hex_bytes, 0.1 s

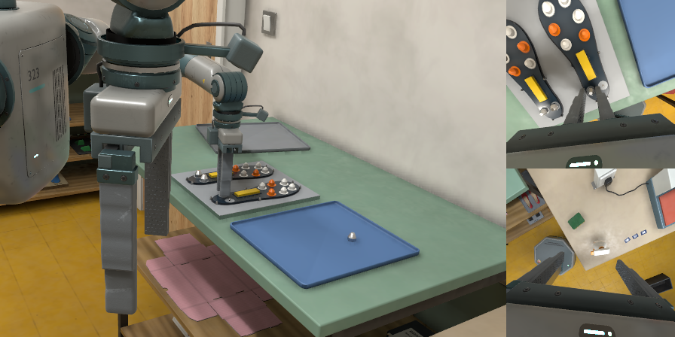R -86 274 470, 0 100 0, -5 0 -100, 128. L -35 560 1315, 0 100 1, 27 1 -96, 25. Base. Camera 595, 2 36 93, 100 -7 0

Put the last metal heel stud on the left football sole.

7FC7FE7FE80080080000089B8AB7B47FF7FE657CEE800800800
